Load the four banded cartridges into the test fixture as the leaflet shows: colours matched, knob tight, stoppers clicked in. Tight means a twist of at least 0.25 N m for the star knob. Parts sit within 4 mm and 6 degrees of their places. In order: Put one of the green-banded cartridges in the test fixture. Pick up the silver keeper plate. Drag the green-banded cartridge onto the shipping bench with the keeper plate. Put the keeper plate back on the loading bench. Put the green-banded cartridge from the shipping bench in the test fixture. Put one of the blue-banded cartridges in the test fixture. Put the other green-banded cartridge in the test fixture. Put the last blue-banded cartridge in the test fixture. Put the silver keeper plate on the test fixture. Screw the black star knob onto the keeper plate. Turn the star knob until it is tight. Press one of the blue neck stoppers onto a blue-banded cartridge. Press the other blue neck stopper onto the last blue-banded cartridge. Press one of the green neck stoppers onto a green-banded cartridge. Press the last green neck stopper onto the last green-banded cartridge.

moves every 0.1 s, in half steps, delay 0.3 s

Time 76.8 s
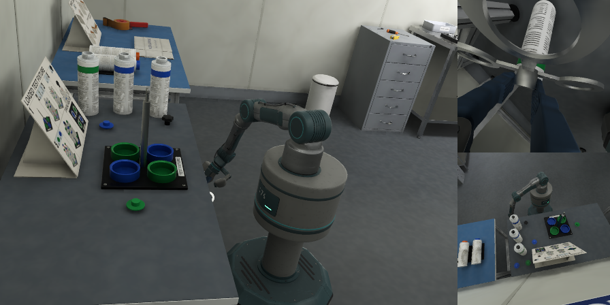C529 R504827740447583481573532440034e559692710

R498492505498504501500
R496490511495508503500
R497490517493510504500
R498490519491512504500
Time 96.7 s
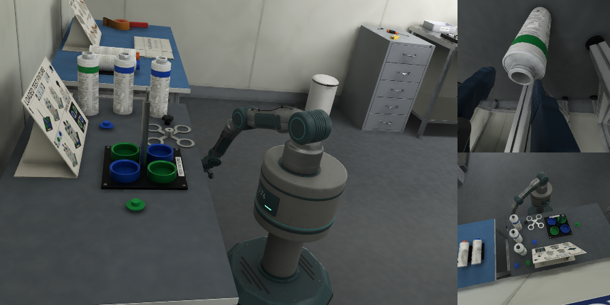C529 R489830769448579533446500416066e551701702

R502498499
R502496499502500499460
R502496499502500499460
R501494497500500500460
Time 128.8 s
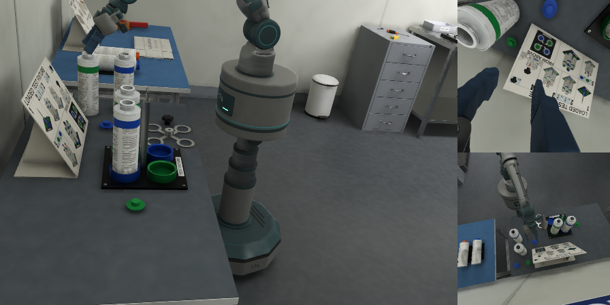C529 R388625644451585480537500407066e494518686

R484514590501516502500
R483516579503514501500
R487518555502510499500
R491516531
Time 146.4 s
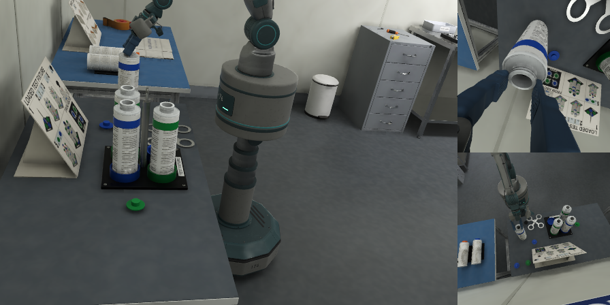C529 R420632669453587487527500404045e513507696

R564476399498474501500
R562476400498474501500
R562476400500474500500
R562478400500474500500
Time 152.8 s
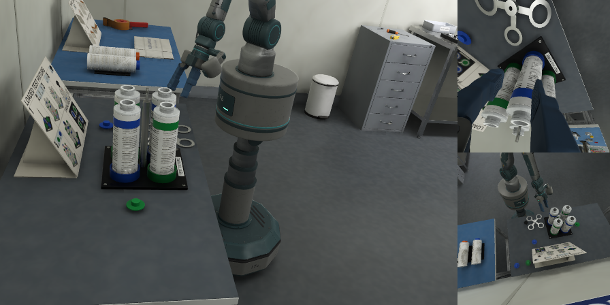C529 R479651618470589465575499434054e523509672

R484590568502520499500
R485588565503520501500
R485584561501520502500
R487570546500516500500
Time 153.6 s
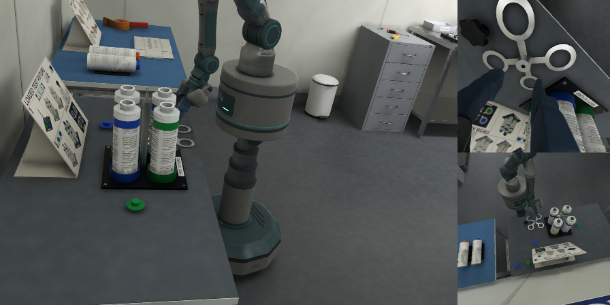C529 R473687642463590476553499415054e493535655

hold
hold
hold
R500498500
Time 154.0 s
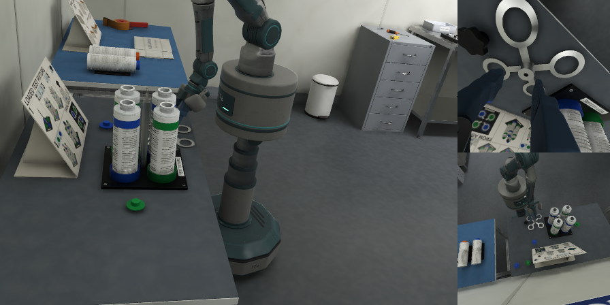C529 R472690644462590477552500415054e492537654

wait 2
R500500500
R496510497
R492520493
R488528490
R487530491499500498500
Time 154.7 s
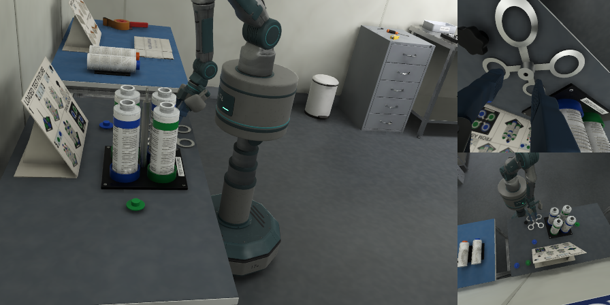C529 R472690643462590477552500415054e492539653

R487528495
R487524500
R491516500
R496508500
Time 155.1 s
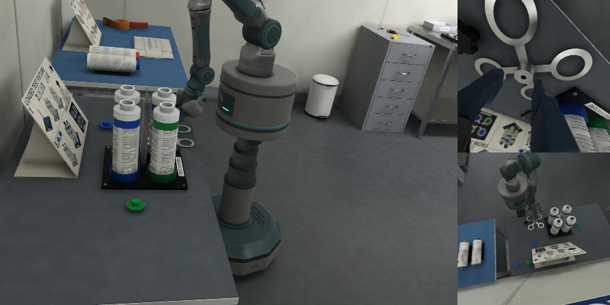C529 R469697641463590477552500414054e488545651

hold
hold
R501498502500500500460
R501498502500500500460
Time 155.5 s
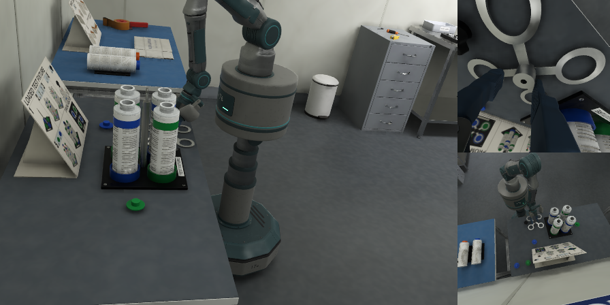C529 R467700641463590477552500415054e486548650

R501498502500500500460
R501498502498500501465
hold
R501498502500500500500
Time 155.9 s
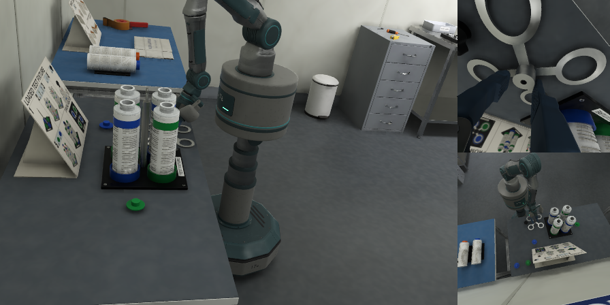C529 R467700641463590477552500415035e486548650

hold
hold
hold
hold
R501480502
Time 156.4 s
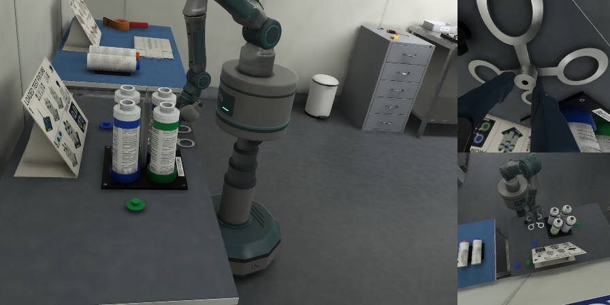C529 R467700641463590477552500414035e486548650

R501458502500502500500
R501432502
R501414502500504500500
R500400500500506500500
R497394499500506500500
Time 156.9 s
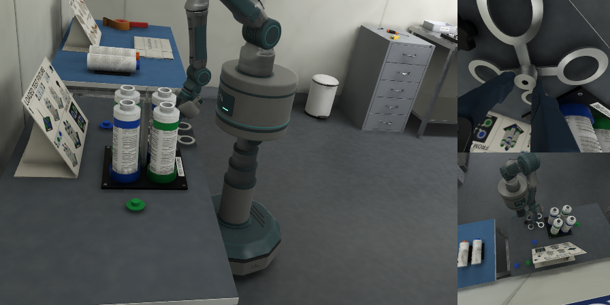C529 R467693641463590478551500414035e490540654

R497390499500504500500
R496390497
R497392495500490500500
R496398493500478500500
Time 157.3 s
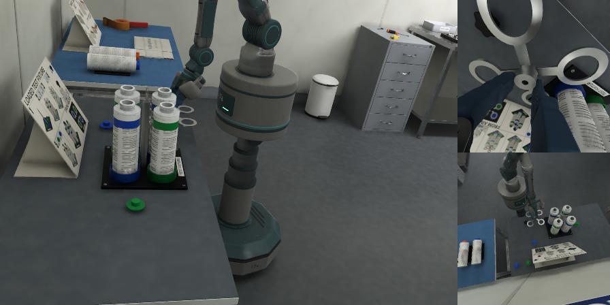C529 R467671641462590479547499412035e505520666

R494400492498474501500
R493406490498476501500
R494432492
R494460496500500500500
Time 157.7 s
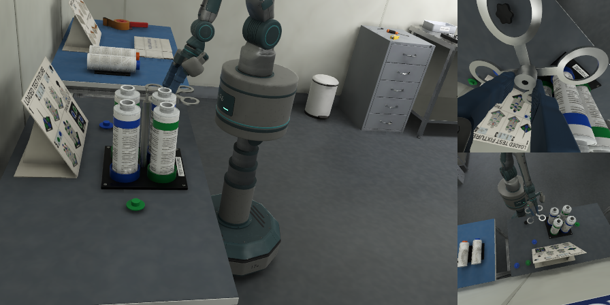C529 R466649639465590474558499418035e521506683

R494472496501508502500
R496474500503508501500
R497472499504510503500
R497472499501510502500
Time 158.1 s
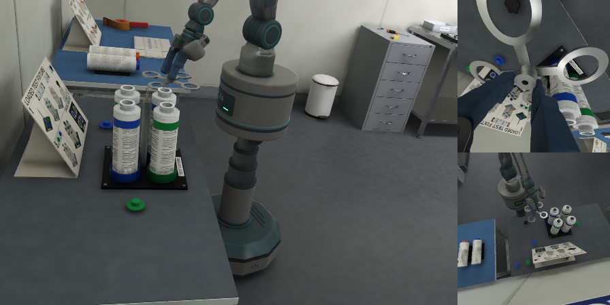C529 R465638638466590472561498421035e529503690

R496470497500510500500
R493466495500520500500
R488458490501528502500
R479454479501524502500
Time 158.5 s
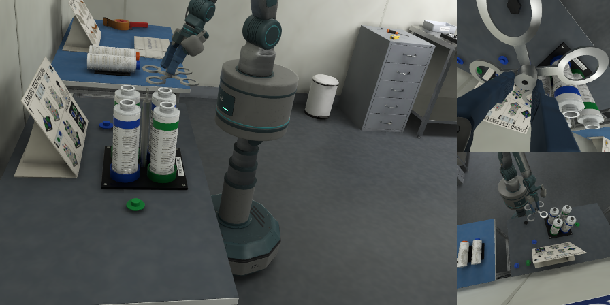C529 R464633637464590476555499417035e532501692

R471454468500514500500
R460468446
R458482423
R467488405498494501500
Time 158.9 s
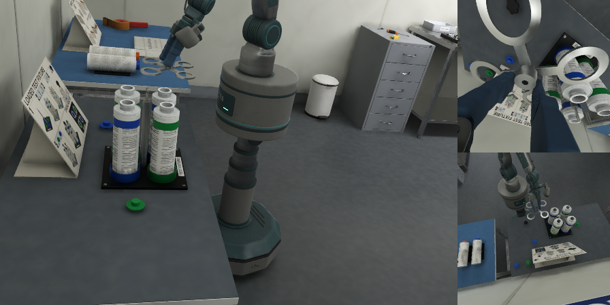C529 R459624633461590482541500409035e534501692

R479488399498492501500
R492486397499490503500
R499486394499490503500
R503486394498490501500
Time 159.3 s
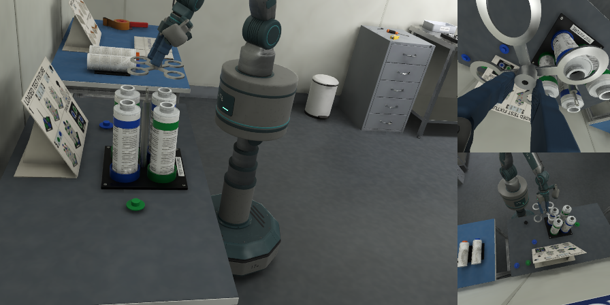C529 R452622614461590482543500410035e527505681

R504488395497492499500
R505492402498492501500
R505496411498492501500
R503502434
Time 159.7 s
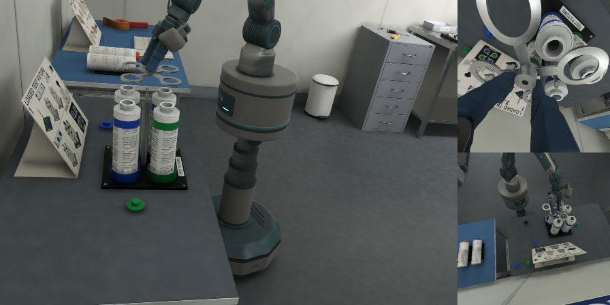C529 R451620590462590479549500413035e523511669

R503506461
R502504486
R502500499
hold
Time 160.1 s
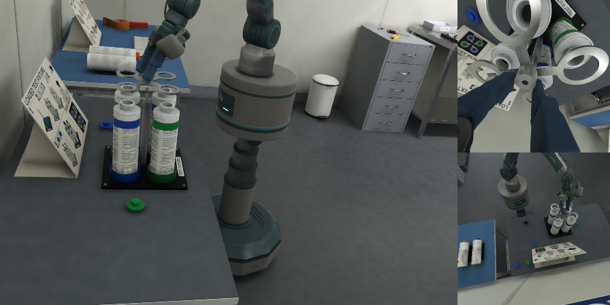C529 R452621575463590478551500414035e520516660

hold
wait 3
R500494504
hold
hold
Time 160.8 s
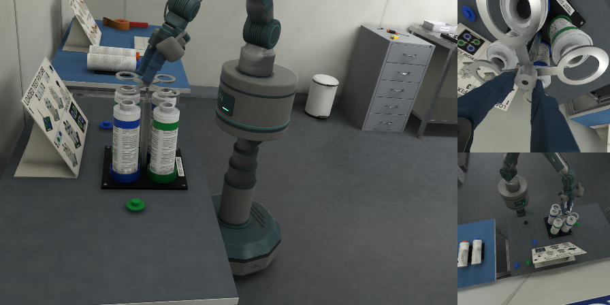C529 R452621574463590477552500414035e520517659

hold
R502502504502502499500
R502510504502504499500
R502514504502504499500
R502512504
R502514504
R502520504
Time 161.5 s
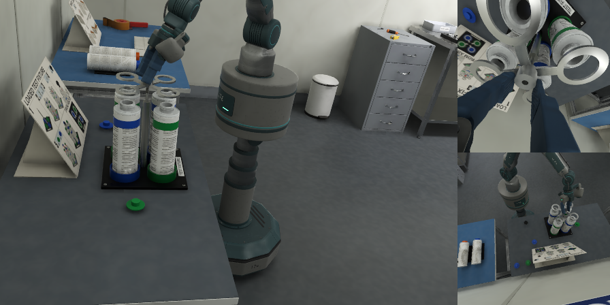C529 R452623574463590479550500413035e520518658

R500528504
R500528504
R500528504
R500526504
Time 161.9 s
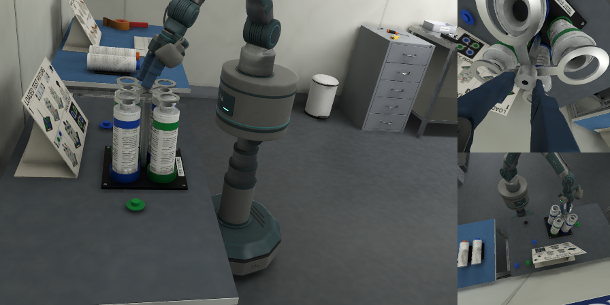C529 R452628574463591479550500413035e519519656

R500520504
R500514504
hold
hold
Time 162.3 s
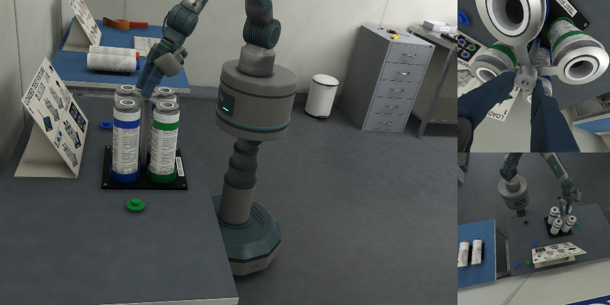C529 R452634574463591479549500413034e517521653

R502496504
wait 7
R502496504500500500516
hold
hold
hold
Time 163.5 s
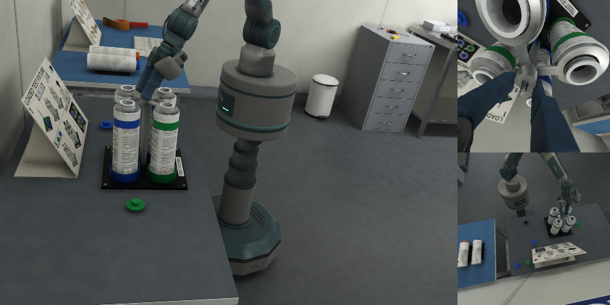C529 R452636574463591479550500413034e517522653

hold
hold
R502482499
R504462498500500500513
R504442503502496499500
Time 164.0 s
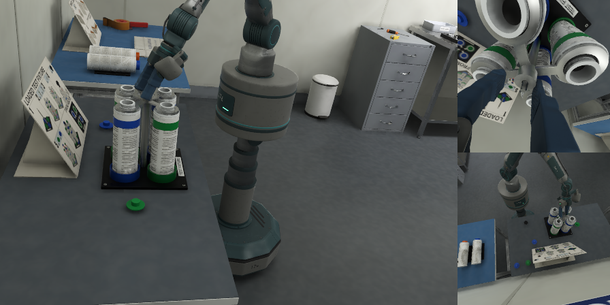C529 R452635574463591479550500413051e517522653

R504432513506490499500
R508436539510486497500
R512454570512484497500
R515480595514482497500
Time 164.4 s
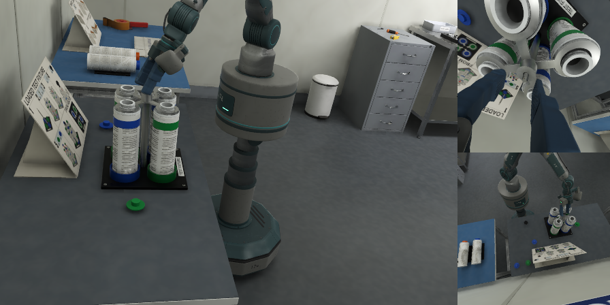C529 R453627574464591480551501414062e519518657

R518502609514480497500
R519518611515480495500
R519528611515480495500
R518534609514482493500
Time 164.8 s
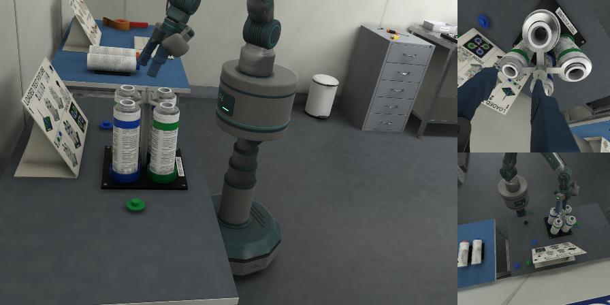C529 R455620589467593484562508422064e523510669

R518538609514482493500
R517542607514482493500
R519544607512484492500
R520546604512484492500
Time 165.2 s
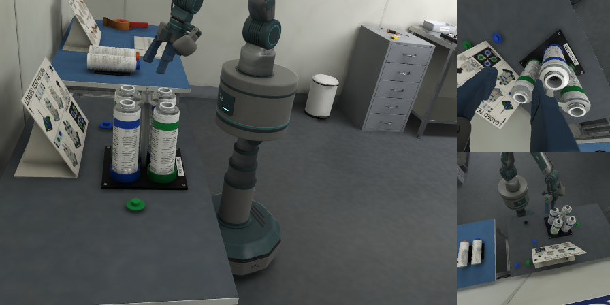C529 R459627613473596489573513433064e525506678

R519548602510484493500
R517554599510486493500
R516560597509486491500
R518566591509486491500
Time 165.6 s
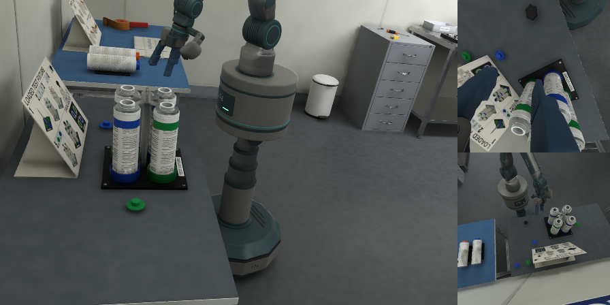C529 R463637635479598494582514444064e524505684

R516568588508486489500
R515574582506486490500
R514582573505486491500
R516590564505484491500
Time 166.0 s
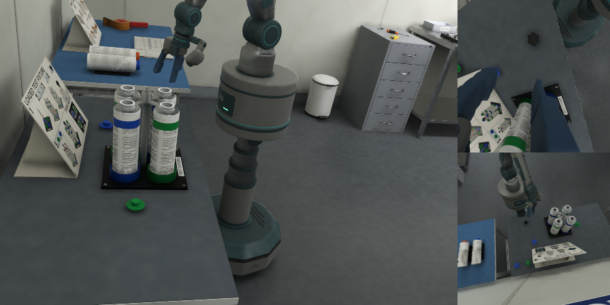C529 R466651655486599497588511455064e516508685

R513594554505482491500
R510594538503480492500
R508588525501478493500
R505568515501482493500
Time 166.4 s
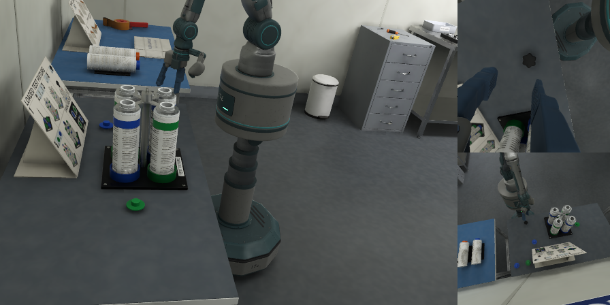C529 R469670669494600499594505466064e498517683

R504546507500486496500
R503522501
R502506499
hold
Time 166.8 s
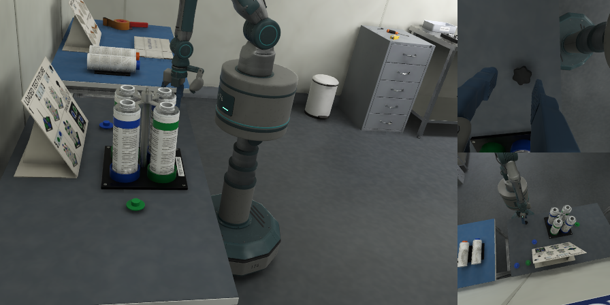C529 R470687674500600500598500479064e483530679

hold
hold
hold
R502500499
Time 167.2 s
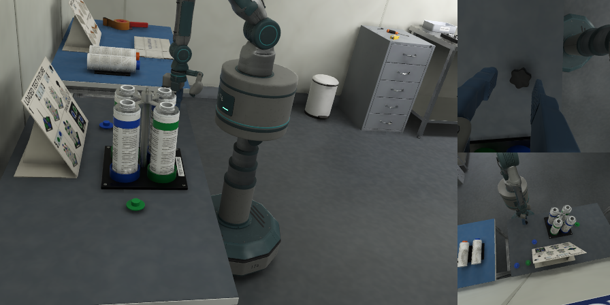C529 R470689674500600500598500481064e482531679

hold
R502498499
hold
hold
hold
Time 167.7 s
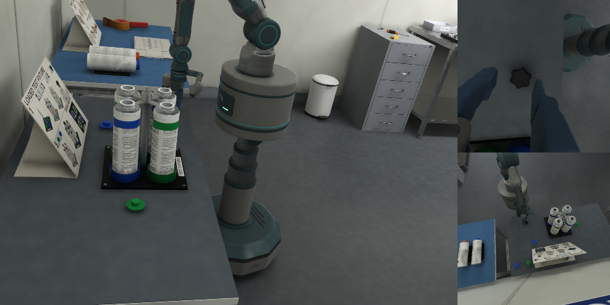C529 R470690674500600500598500481064e482531679

R500510500
R499524498
R496528497500498500500
R495526498500498500500
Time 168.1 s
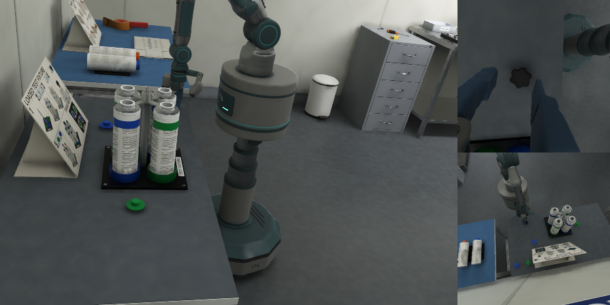C529 R470690674500600500598500481064e481532679

R496526500
R498526501
R498520501
R498512501
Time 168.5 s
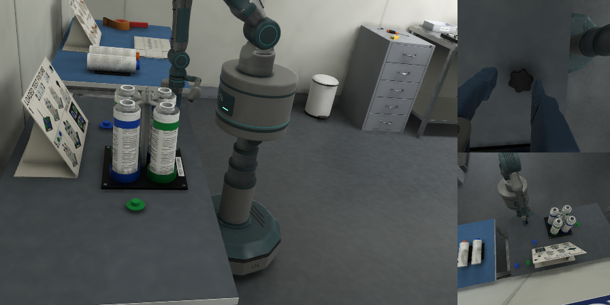C529 R469697674501600500598500482064e477538677

R500504500
hold
hold
R503498501500500500460
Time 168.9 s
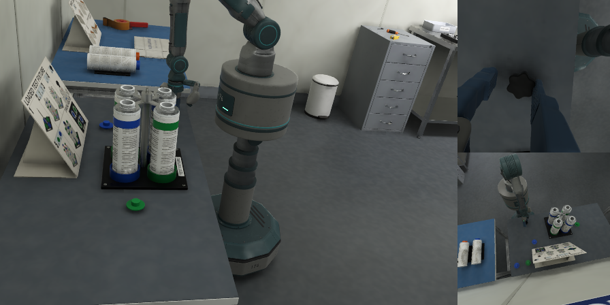C529 R468700674500600500598500482064e474541676

R501498502500500500460
R501498502500500500460
R502498499500500500460
R502498499500500500490
R503498501500500500490
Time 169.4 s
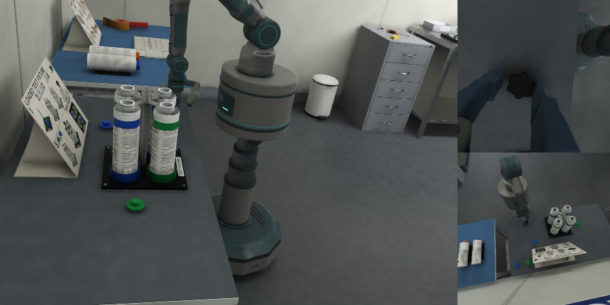C529 R468700674500600500598500482042e474541676

R503498501498500501490
hold
hold
hold
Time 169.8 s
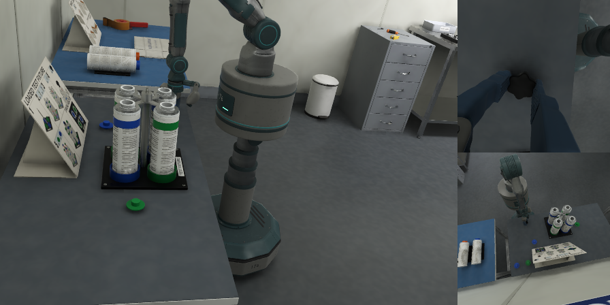C529 R468700674501600500598500482042e474541676

hold
R500480500
R500458500500498500500
R501432497500490500500
R499414489500482500500
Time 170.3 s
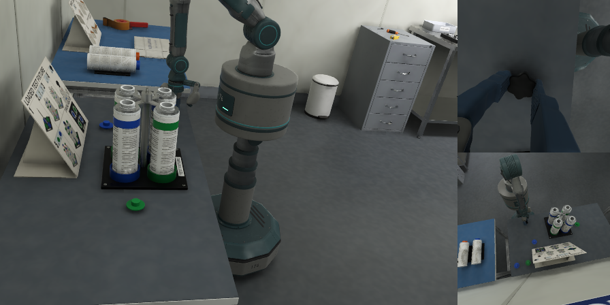C529 R468700674500600500598500482042e475540676

R498402479499478498500
R498400468499474498500
R495402458499470498500
R492406448500468500500
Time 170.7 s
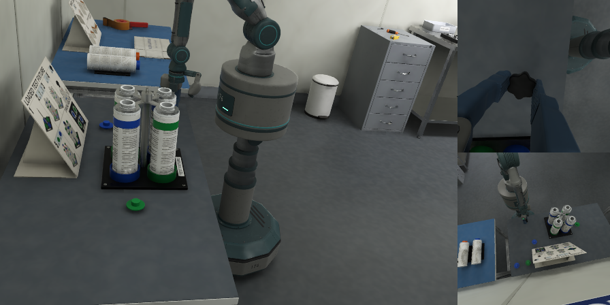C529 R468685672500600500600500491042e488525680

R492410439500466500500
R492416433500466500500
R491422427499466498500
R488428421499464498500
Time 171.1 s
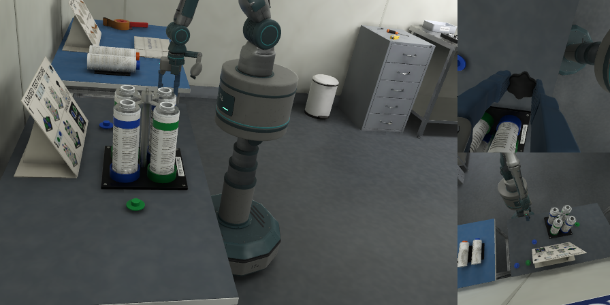C529 R467664662500600500599500514042e505513682

R488432417500464500500
R490436416500466500500
R491438413497466499500
R489442410497466499500
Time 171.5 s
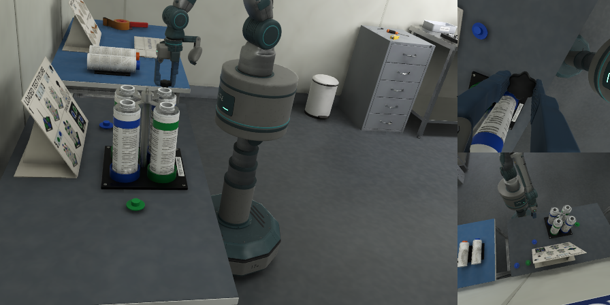C529 R464648646501600501592499539042e513510680

R488446408498468501500
R488448408500468500500
R488448408497468499500
R488450408497468499500
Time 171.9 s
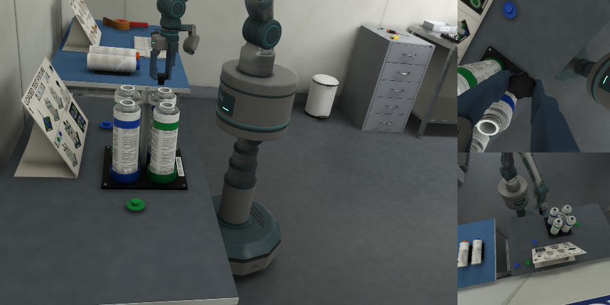C529 R462635627500600501579499561042e516511675

R488452408498470501500
R487456406498472501500
R488466408498472501500
R490480416498476501500
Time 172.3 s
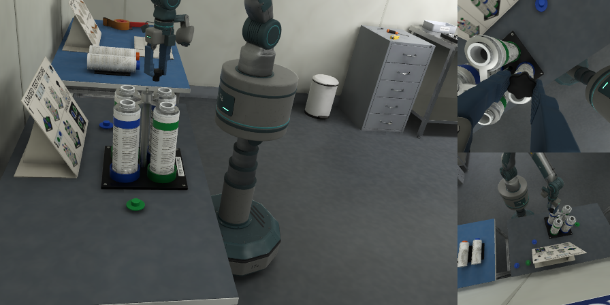C529 R459625606501600501562499578042e514515666

R493500441498482501500
R496512469497488499500
R497512490
hold
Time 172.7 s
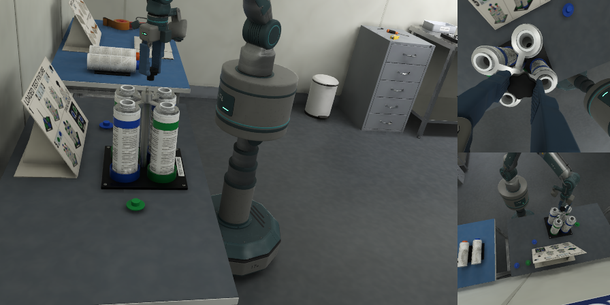C529 R456619587500600501546499589042e511522656

hold
hold
hold
hold
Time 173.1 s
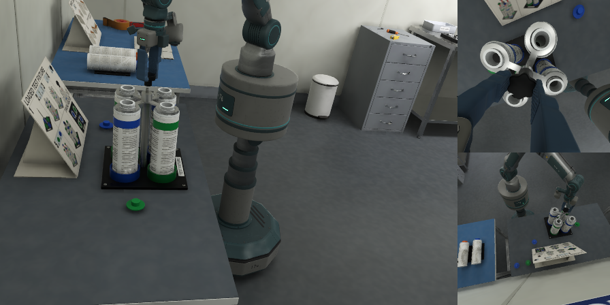C529 R456621584501600500543499590042e510524655

hold
hold
R501496506
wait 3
R500504504499500503500
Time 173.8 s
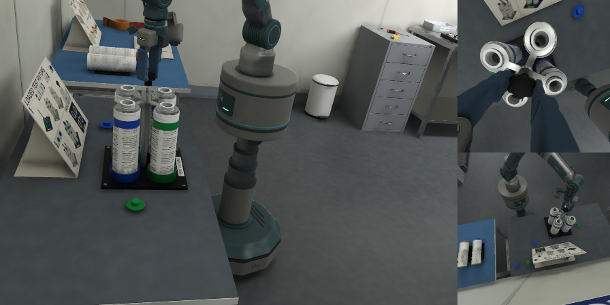C529 R456621585501600500543499590042e510524655

R500512504
R500514504497500504500
R499512503
R499510503
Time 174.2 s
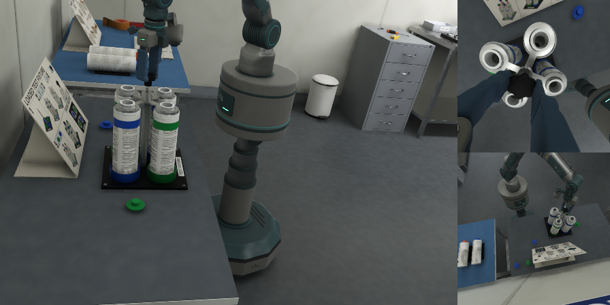C529 R456623585500600500543500590042e510524655

R502512504
R502512504
R502510504
R500506504
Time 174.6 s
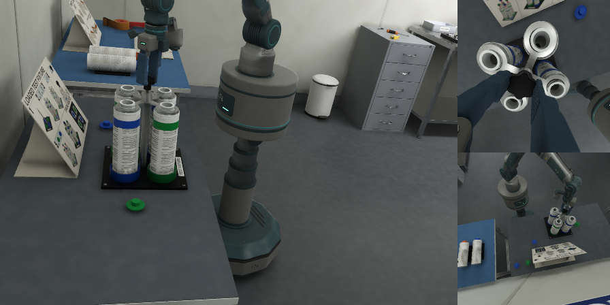C529 R456626585499600499543501590042e510524655

hold
hold
R504504505500516500500
R505504502500536500500
R509504500499558498500
